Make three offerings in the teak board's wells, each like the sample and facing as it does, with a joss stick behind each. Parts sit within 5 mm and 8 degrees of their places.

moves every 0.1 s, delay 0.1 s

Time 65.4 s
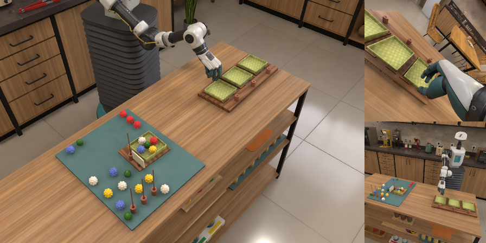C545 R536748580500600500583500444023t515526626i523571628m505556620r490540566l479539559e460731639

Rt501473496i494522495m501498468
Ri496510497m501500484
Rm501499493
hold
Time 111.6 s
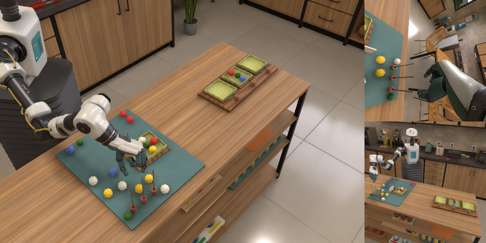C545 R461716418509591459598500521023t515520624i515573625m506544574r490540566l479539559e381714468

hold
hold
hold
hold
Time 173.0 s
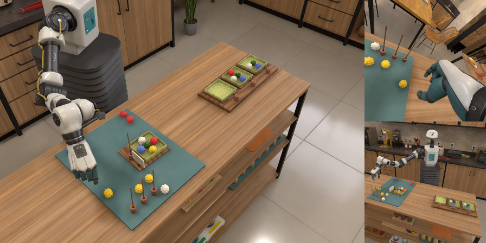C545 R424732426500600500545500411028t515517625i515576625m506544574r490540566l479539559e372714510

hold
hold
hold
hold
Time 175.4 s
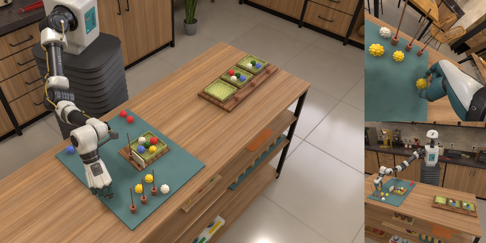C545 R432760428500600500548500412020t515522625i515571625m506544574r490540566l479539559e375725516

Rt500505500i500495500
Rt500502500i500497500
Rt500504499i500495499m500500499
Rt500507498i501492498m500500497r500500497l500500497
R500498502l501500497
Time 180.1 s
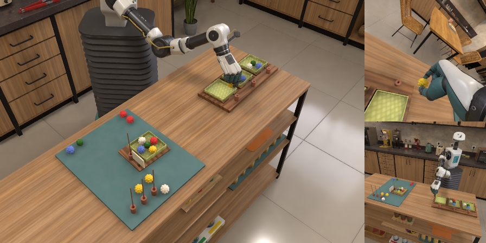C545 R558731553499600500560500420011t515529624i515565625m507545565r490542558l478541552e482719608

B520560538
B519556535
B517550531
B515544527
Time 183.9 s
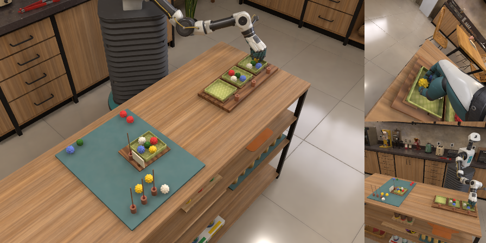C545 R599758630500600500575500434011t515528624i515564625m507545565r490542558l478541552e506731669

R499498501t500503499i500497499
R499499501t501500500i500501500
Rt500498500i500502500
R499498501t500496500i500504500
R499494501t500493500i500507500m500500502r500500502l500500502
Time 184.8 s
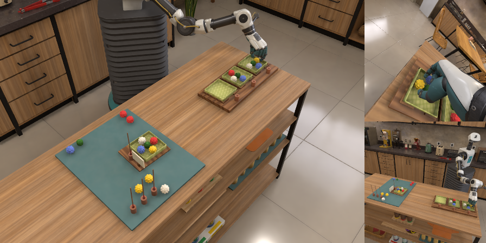C545 R599753629499600499576500435023t515520624i515573625m507544571r490541562l479540556e507729669

R485480464490494508500r500500502l500500502
R481489454487492510500m500500502r500500502
R479494451486492510500m500500501
R480499453486492509500r500499501l500499501
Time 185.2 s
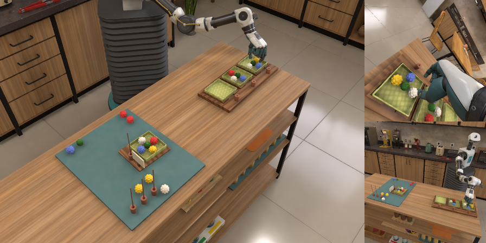C545 R592746613488598484581500442024t515520624i515574625m506544574r490541565l479540558e507724664

R481502456486492509500r500499501
R484503465489494507500
R488502474491496505500
R493500487495498502500
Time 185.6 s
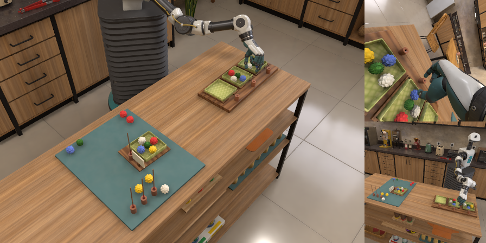C545 R585747595480592466586501450024t515520624i515574625m506544574r490540566l478539559e505721658

hold
hold
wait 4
R499499502
hold
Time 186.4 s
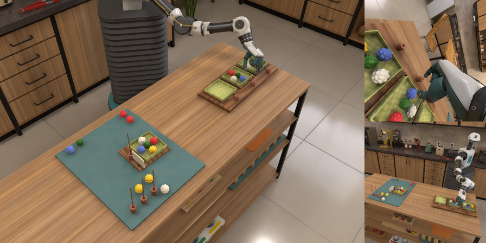C545 R584748592479591463587500451024t515520624i515574625m506544574r490540566l478539559e504722657

R498498501
hold
hold
B500499498
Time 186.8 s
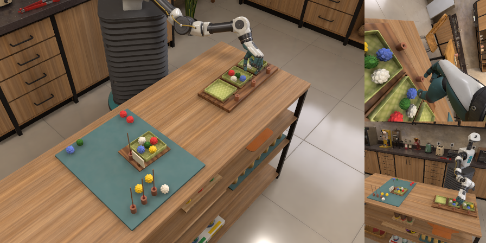C545 R584748593479591463587500451024t515520624i515574625m506544574r490540566l478539559e504722657

B500497491
B500493481
B501490470
B501486460
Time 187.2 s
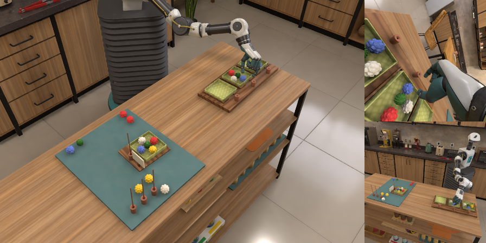C545 R579748586478591464585500448024t515520624i515574625m506544574r490540566l478539559e501722654

B500483450
B500480442
B500478434
B500476428
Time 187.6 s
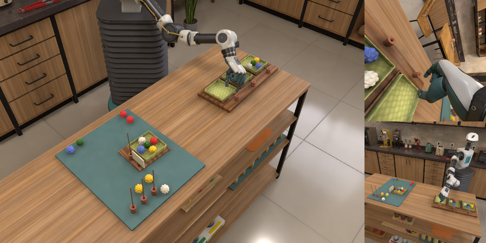C545 R554748558473591468576500435024t515520624i515574625m506544574r490540566l478539559e489722638

R499498502 B500474423
B500472420
B500471417
B500471416
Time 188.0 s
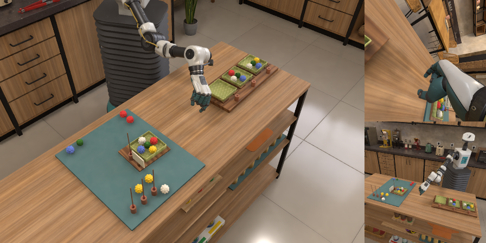C545 R510748524466591475560500420024t515520624i515574625m506544574r490540566l478539559e465722618

B500472417
B499473418
B499474422
B500475426
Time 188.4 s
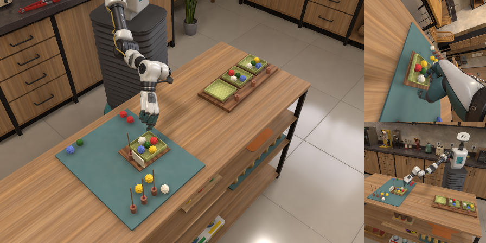C545 R456748500461591484539500408024t515520624i515574625m506544574r490540566l478539559e434722601

B500477433
B500480440
B500482448
B501486457
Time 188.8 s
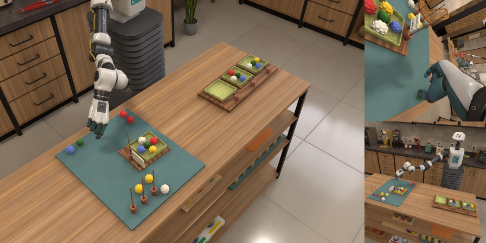C545 R409748491459591491521500402024t515520624i515574625m506544574r490540566l478539559e406722594

B501489467
B500492477
B500496487
hold
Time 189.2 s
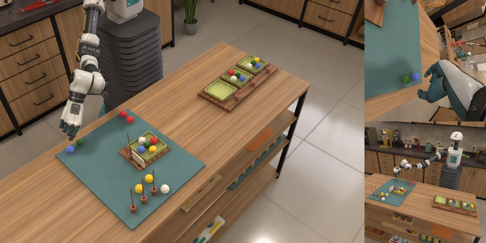C545 R387748489458591495512500401024t515520624i515574625m506544574r490540566l478539559e391722592

hold
hold
hold
hold
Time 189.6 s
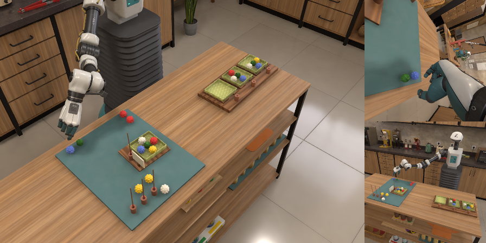C545 R387748490458591495512500401024t515520624i515574625m506544574r490540566l478539559e390722593

hold
hold
hold
R509499503500499500500
R517502504500497500500
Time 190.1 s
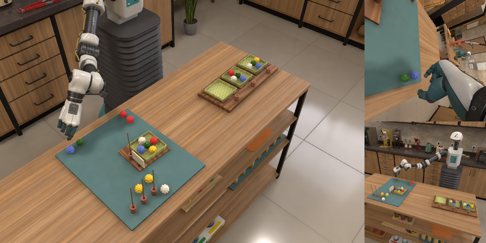C545 R387748489458591495512500401024t515520624i515574625m506544574r490540566l478539559e390722593

R519506504
R512509504499498500500
R505508503
R502505502
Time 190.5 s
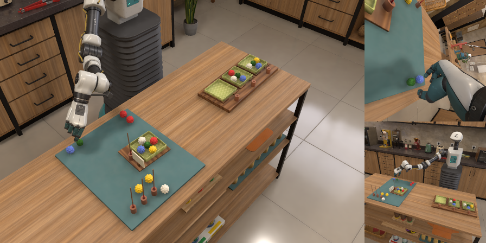C545 R393751490458591494515500401024t515520624i515574625m506544574r490540566l478539559e393724594

hold
hold
hold
hold
R499513501t500504500i500496500
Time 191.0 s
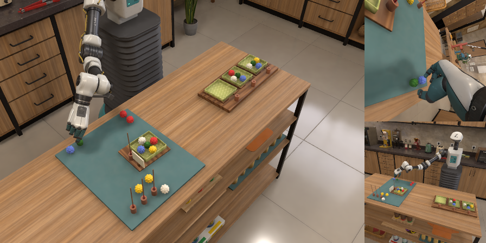C545 R393753490458591493515500401024t515520624i515574625m506544574r490540566l478539559e393725594

R499526501501500500500
R500525502t500504500i500496500
R500510501t500503500i500496500
R500502502t500503500i500496500
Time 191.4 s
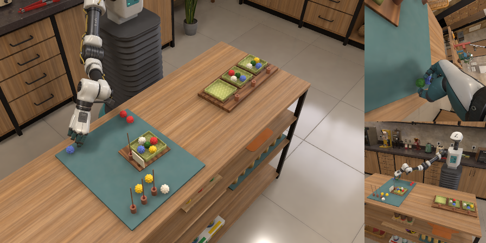C545 R393761490458591494515501401018t515524624i515571625m506544574r490540566l478539559e394726595

Rt500503500i500496500
Rt500503500i500496500
Rt500503500i500496500
Rt500499500i499500500
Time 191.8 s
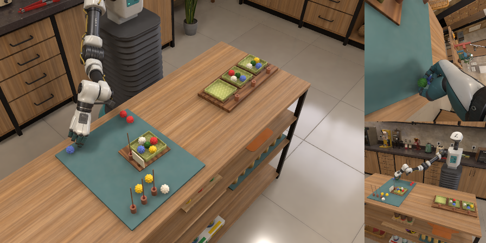C545 R393762490458591494515501401013t515527624i515566625m506544574r490540566l478539559e394726595

Rt500503499i500496499m500500499r500500499l501500499
R500497502i500497499m500500497r500500497l501501498
R500492502t500504499i501496499l501500497
R501486503t500502500m500500497r500500497l500500498
R506479505499498500500m500500497r500501498l500501498
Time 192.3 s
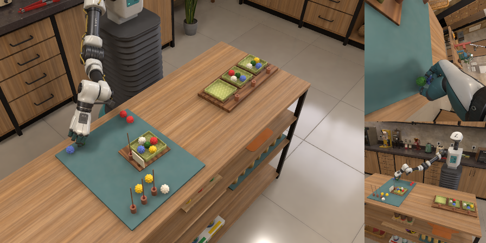C545 R393761490458591494515501401009t516530623i516563625m506544571r490540563l479539557e394726595

R512476509499496500500t499501501i499499501m500500504r500500503l500500503
R525479516500491500500t499502501
R537484522500486500500t500503501i500498501m500500504
R536490522500487500500t500504500i500495500
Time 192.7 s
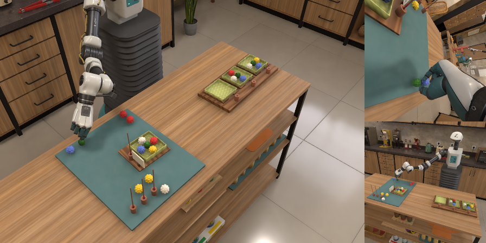C545 R399753493459591491522500402006t515531624i515562625m506543573r490540565l479539559e393728596

R520495513500493500500t500505500i501494500
Rt500505500i501494500
Rt500505500i501494500
Rt500505500i501495500
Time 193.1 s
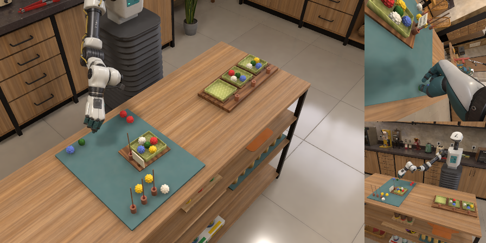C545 R408751498460590486534500406000t515536625i516556626m506543574r490540566l479539559e393732599

Rt500505500i500496499
Rt500502499i500496499
R494496498500498500500t500499499i500501500
R486493493500495500500t500490500i499512502
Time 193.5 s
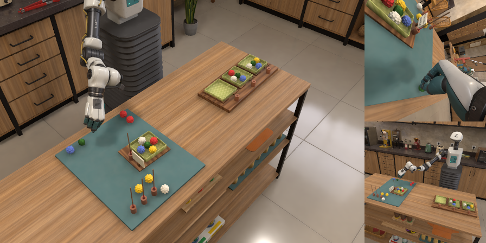C545 R408751498460591486533500406000t515539625i517551625m506543574r490540566l479539559e393732599

R477493489500492500500t500483500i499516500
R474495487500491500500t500483500i498523501
R477499489500492500500i499517499
R484503492499494499500i499508499
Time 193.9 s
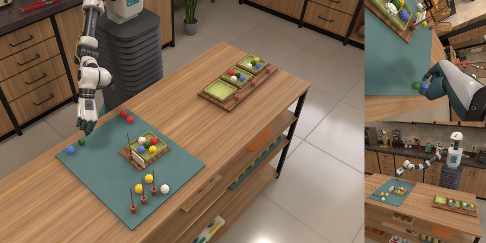C545 R400750493461591482542501409015t515524625i516565627m506544574r490540566l479539560e386728597

R491506497499496500500
R495505499
R499502501500499500500
hold
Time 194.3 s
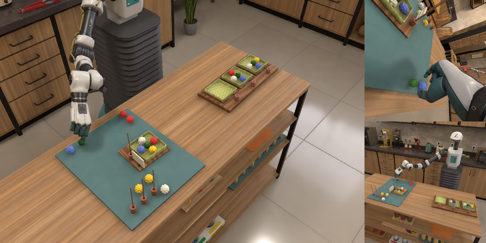C545 R395752491463590479548500412024t515519625i515573626m506544574r490540566l479539560e382726596

hold
R500512502t500503500i500496500
R500525503500501500500t500506500i500494500
R500525503t500506500i500494500
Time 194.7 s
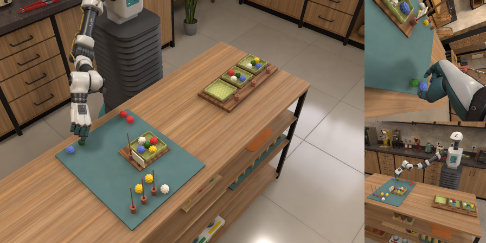C545 R395754491463591479548500412023t515520625i515573626m506543574r490540566l479539560e382727597

R500511502t500505500i500494500
R500502502t500505500i500494500
Rt500505500i500493500
Rt500501500i500497500
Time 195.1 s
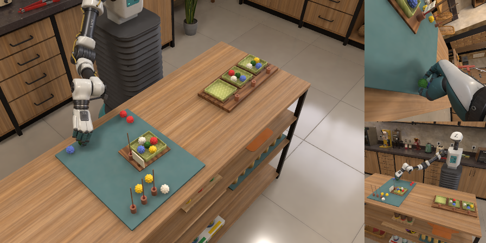C545 R396762491463591480548500412013t515527625i515565626m506543574r490540566l479539560e383729598

Rt500505499i501494498m500500499l500500499
Rt501508498i502492497m500500497r500500497l500500497
hold
R500497502t501510498i501492498m500500497r500500497l501500497
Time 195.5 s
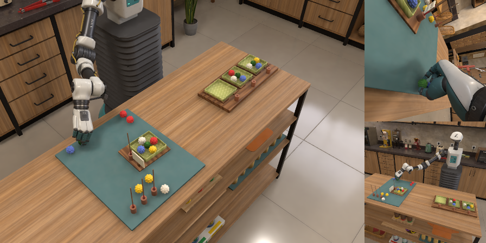C545 R396762491463591480548500412011t515527625i516563625m506544573r490540565l479539558e383729598

R500492502t501509498m500500497r500500497l501501498
R501485502500499500500m500500497l501501498
R507478505500497500500i501492498m500500497r500500497l500500498
R515475510500495500500
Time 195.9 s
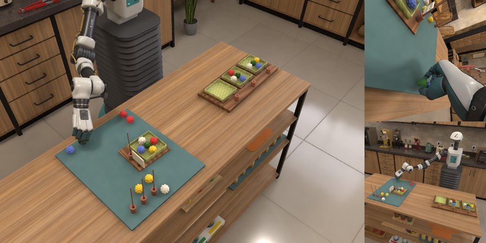C545 R396759491463591480548500412009t515529624i516562625m506544569r491540561l479540555e382729598

R529479518500492500500m500500497r499501498l500501498
R540485524500488500500
R548489528500486500500
R550489529500485500500m500501499r500501499
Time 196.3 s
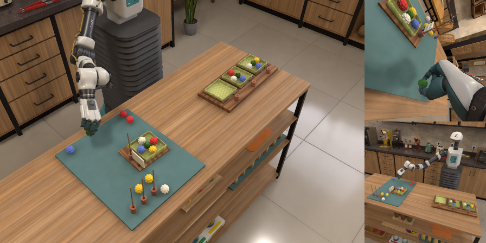C545 R407752497465591476558500418008t515529624i516561625m507544566r490541558l479541553e382730599

R551490530500484500500
R551490530500484499500
R550490529500485499500
R550490529500485500500
